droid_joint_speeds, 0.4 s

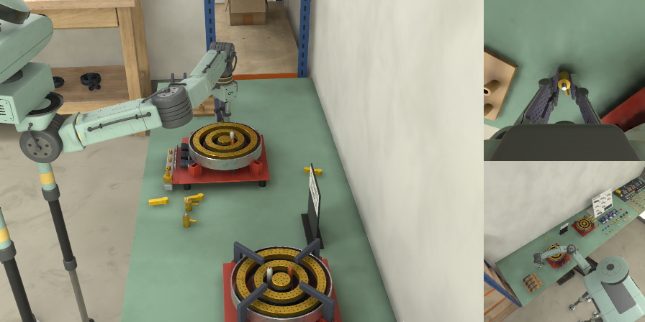R joints -8 103 -93 79 103 -90 40, 622 442 27, 0 0 -100, 73 -68 0, 18. Torso joints 618. Base. Camera 1027 -1223 1005, -17 81 -56, 98 19 -1

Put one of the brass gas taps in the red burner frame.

[0.00, 0.01, 0.01, -0.01, 0.01, -0.02, 0.00, 1.00, 0.000, 0.000, 0.000, 0.000]
